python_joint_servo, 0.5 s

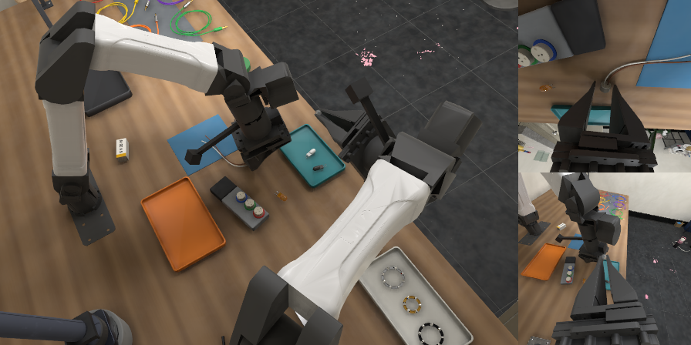R joints 20 42 53 55 24 103, 477 37 249, -13 92 -36, 93 24 29, 8. L joints 19 22 102 46 91 8, 395 184 17, 17 -4 -98, 19 98 -1, 30. Camera 225 -341 796, 18 52 -83, 86 -49 -12
right.servo_j([0.351, 0.741, 0.927, 0.968, 0.424, 1.801])
right.gripper.move(0.008)
left.servo_j([0.326, 0.377, 1.780, 0.806, 1.588, 0.136])
left.gripper.move(0.030)

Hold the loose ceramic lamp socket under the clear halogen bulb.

right.gripper.move(0.005)
left.servo_j([0.326, 0.377, 1.782, 0.800, 1.588, 0.135])
left.gripper.move(0.018)
